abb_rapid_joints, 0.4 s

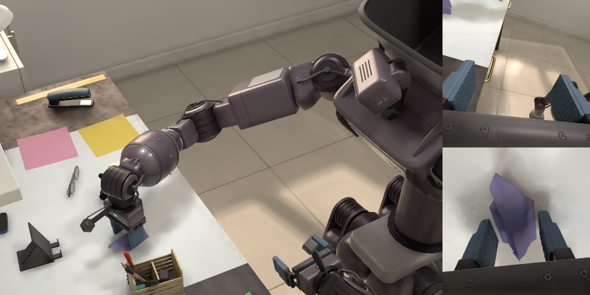R joints 89 49 -36 74 -118 100 14, 839 -239 28, -1 1 -100, 34 -94 -1, 53. L joints 44 48 -7 130 -76 57 -38, 561 101 135, 1 -98 -22, -99 -3 11, 94. Torso joints 75. Camera 1140 818 1198, -37 -68 -64, -88 48 -1
T_ROB_R: MoveAbsJ [89.0,48.9,-35.9,73.6,-118.0,100.1,13.8], vmax, fine, tool0;
T_ROB_R: g_MoveTo 53.0;
T_ROB_L: MoveAbsJ [44.4,48.4,-6.7,130.4,-76.5,57.1,-38.2], vmax, fine, tool0;
T_ROB_L: g_MoveTo 94.0;
Set_torso [75.4];

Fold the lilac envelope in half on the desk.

T_ROB_R: MoveAbsJ [90.0,48.3,-36.2,71.9,-118.2,99.9,13.2], vmax, fine, tool0;
T_ROB_R: g_MoveTo 49.0;
